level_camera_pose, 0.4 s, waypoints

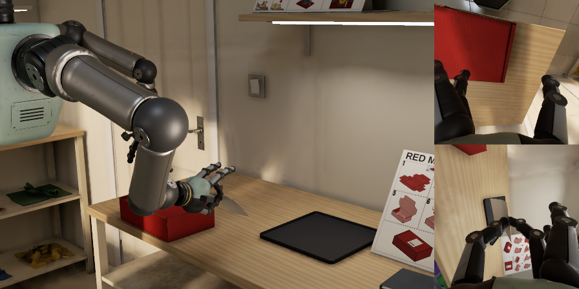R -12 501 1473, 55 31 77, 23 -95 22, 0, tips 0 -5 143, 23 79 145, 0 7 146, -23 78 145. L -254 516 1851, -8 99 8, -71 -11 69, 126, tips 0 75 145, 23 -103 129, 0 -74 147, -23 -102 130. Base. Camera 685, -1 24 97, 100 3 0
R497625618555531577523405522000t500500500i500500500m500500500r500500500 L437629713492599508429489569126t500500500i500500500m500500500r500500500 B500500500

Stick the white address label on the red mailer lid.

R474625647555537575527407526000t500513494i500501500m500467477 L444629711492599508429489569126r500498498
